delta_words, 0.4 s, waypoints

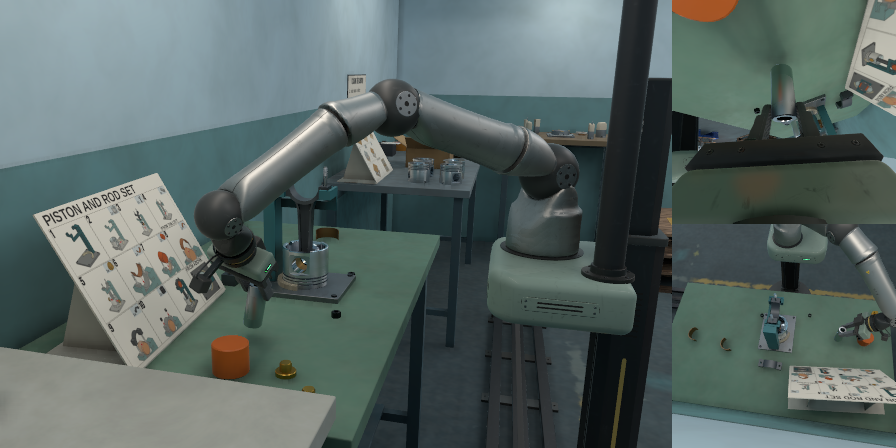R -139 388 1073, 17 76 63, -86 -20 47, 35. Camera 1269, 0 24 97, 100 -1 0

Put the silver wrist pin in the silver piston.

R right 12 up 3 away 49 tipaway 11 cw 35 tipleft 30 close 10
